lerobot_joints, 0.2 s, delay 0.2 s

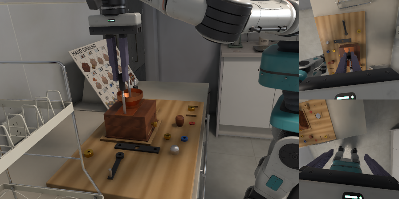R joints 128 13 -84 99 -51 97 -90, 305 7 347, 0 0 -100, 0 -100 0, 128. L joints 103 79 -83 84 90 -110 -62, 408 537 230, 0 0 -100, 92 39 0, 16. Torso joints 392. Base. Camera -36 998 415, 56 -74 -38, -81 -58 -5
{"right_j1.pos": 127.8, "right_j2.pos": 12.7, "right_j3.pos": -84.1, "right_j4.pos": 98.5, "right_j5.pos": -51.1, "right_j6.pos": 97.1, "right_j7.pos": -89.6, "right_grip.pos": 100, "left_j1.pos": 103.1, "left_j2.pos": 79.2, "left_j3.pos": -83.2, "left_j4.pos": 84.1, "left_j5.pos": 90.3, "left_j6.pos": -109.9, "left_j7.pos": -61.9, "left_grip.pos": 13, "t1.pos": 392.1, "forward.pos": 0.0, "left.pos": 0.0, "turn_left.pos": 0.0}

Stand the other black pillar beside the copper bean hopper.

{"right_j1.pos": 127.8, "right_j2.pos": 12.7, "right_j3.pos": -84.1, "right_j4.pos": 98.6, "right_j5.pos": -51.1, "right_j6.pos": 97.1, "right_j7.pos": -89.6, "right_grip.pos": 100, "left_j1.pos": 100.5, "left_j2.pos": 80.4, "left_j3.pos": -83.9, "left_j4.pos": 85.6, "left_j5.pos": 90.4, "left_j6.pos": -106.5, "left_j7.pos": -61.6, "left_grip.pos": 0, "t1.pos": 392.1, "forward.pos": -0.1, "left.pos": 0.1, "turn_left.pos": 0.0}
